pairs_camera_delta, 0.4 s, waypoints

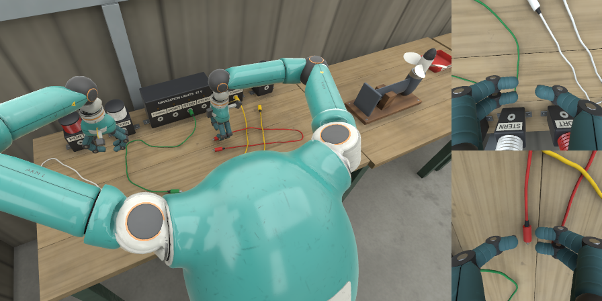R -25 -66 1021, -3 63 78, 47 70 -54, 22, tips 0 -20 130, 12 19 131, -12 19 131. L -363 -3 861, -3 61 79, -95 23 -22, 22, tips 0 20 130, 12 -19 131, -12 -19 131. Base. Camera 1614, 2 -62 -79

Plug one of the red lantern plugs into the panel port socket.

R: position x=+1 y=+21 z=+29 rotation rx=+0.2 ry=+0.6 rz=+0.1 grip=-1 thumb thumb_x=+0 thumb_y=+0 thumb_z=-1 index index_x=+0 index_y=+1 index_z=+0 middle middle_x=+0 middle_y=+0 middle_z=+0 | L: position x=+0 y=+0 z=+0 grip=-1 thumb thumb_x=+0 thumb_y=+0 thumb_z=+0 index index_x=+0 index_y=-1 index_z=+0 middle middle_x=+0 middle_y=+0 middle_z=+0
